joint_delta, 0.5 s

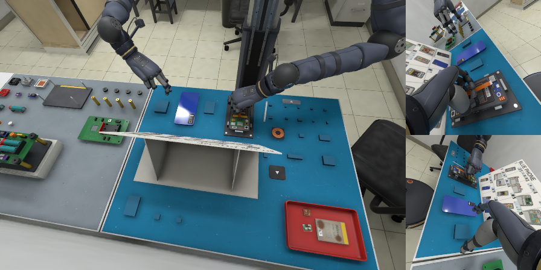R joints -17 53 2 107 85 -69 -68, 353 -332 113, 0 1 -100, 29 96 1, 94, tips 15 -8 124, 24 101 126, 6 102 125, -10 40 66, -21 39 60. L joints 18 28 -63 104 45 -50 -20, 326 -16 37, -6 -6 -100, -24 97 -5, 0, tips 18 -36 106, 19 -54 108, 6 -44 66, -10 -41 60, -22 -40 54. Torso joints 844. Base. Camera 803 6 649, -46 -18 -87, -27 96 -5

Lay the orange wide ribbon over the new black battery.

R500500500500500500500501t500499500i500500500r500500500l500500500 L501496496476510516482500t500498499i500502499m500500500r500500501l500500500 B500500500
